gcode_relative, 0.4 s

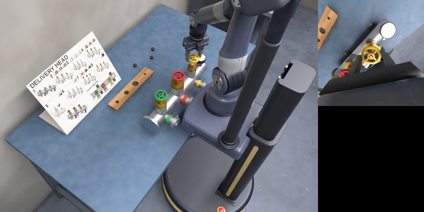R 285 -108 1026, 0 0 -100, -47 -88 0, 57. Base. Camera -166 812 2026, 33 -48 -81, -81 -59 2

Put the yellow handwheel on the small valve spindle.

G91 G1 X0.5 Y0.5 Z-8.6 A0.0 B0.0 C0.0 S47.0
